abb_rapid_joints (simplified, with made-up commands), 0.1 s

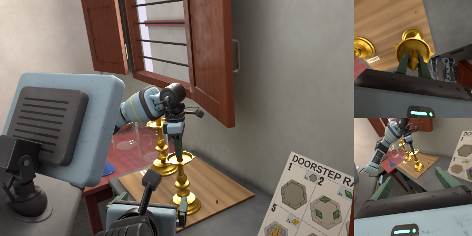R joints 102 36 -24 130 -83 68 18, 405 -57 361, 20 94 -28, 96 -24 -11, 110. L joints 151 61 -93 92 -76 110 19, 505 398 238, 1 0 -100, -23 -97 0, 24. Torso joints 295. Base. Camera 420 -587 718, 9 94 -34, 99 -12 -9
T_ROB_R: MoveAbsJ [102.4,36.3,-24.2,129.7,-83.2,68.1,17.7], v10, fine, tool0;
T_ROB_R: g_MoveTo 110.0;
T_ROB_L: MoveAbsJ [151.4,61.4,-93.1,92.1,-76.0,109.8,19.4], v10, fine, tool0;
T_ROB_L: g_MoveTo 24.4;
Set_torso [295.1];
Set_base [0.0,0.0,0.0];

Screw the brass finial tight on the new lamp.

T_ROB_R: MoveAbsJ [102.2,36.4,-24.3,129.8,-83.3,68.0,17.6], v10, fine, tool0;
T_ROB_L: MoveAbsJ [150.8,61.2,-93.1,92.0,-76.1,110.2,-8.6], v30, fine, tool0;
T_ROB_L: g_MoveTo 14.3;
Set_torso [296.4];
